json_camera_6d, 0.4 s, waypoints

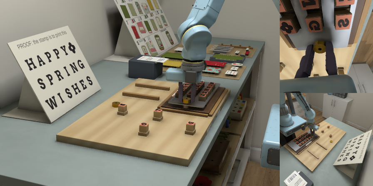R 156 16 1266, -2 95 30, 97 9 -22, 25. Camera 1287, 2 -95 -31
{"arm": {"position": [0.156, 0.016, 1.266], "rotation": [0.235, -0.289, 0.928, 0.972, 0.088, -0.219], "gripper": 0.025}}

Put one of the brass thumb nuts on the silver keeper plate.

{"arm": {"position": [0.149, 0.018, 1.257], "rotation": [0.931, -0.097, 0.351, 0.364, 0.287, -0.886], "gripper": 0.019}}
